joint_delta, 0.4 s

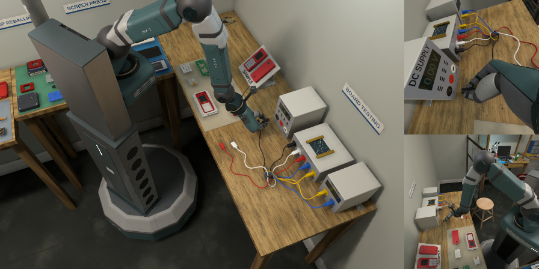R joints 67 51 120 -30 94, 300 -492 848, 76 -27 -58, -60 -62 -50, 1, tips 13 34 124, 16 56 126, 6 45 62. Torso joints 692. Base. Camera -466 -771 1908, 44 35 -83, 59 -81 -2

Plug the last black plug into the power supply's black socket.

R493506488507500499t503511497i502488496m500500500 B500500500
